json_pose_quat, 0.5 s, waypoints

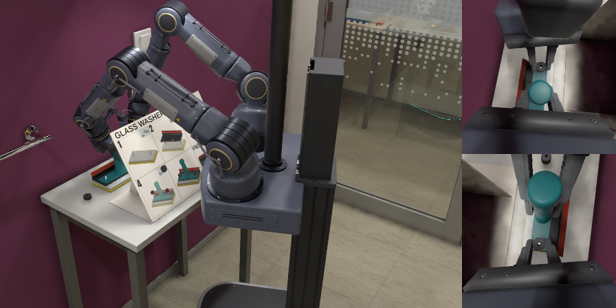R 479 -151 855, 8 36 -93, 97 -22 -1, 25. L 507 -92 889, -19 -45 -87, -92 40 0, 30. Base. Camera -121 1331 1741, 14 -86 -49, -99 -17 1
{"right": {"position": [0.479, -0.151, 0.855], "rotation": [0.120, -0.768, -0.612, -0.145], "gripper": 0.025}, "left": {"position": [0.507, -0.092, 0.889], "rotation": [0.212, 0.531, -0.808, 0.140], "gripper": 0.030}, "base": [0.000, 0.000, 0.000]}

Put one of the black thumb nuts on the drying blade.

{"right": {"position": [0.480, -0.151, 0.851], "rotation": [0.121, -0.768, -0.612, -0.145], "gripper": 0.000}, "left": {"position": [0.506, -0.091, 0.884], "rotation": [0.212, 0.532, -0.808, 0.137], "gripper": 0.000}}
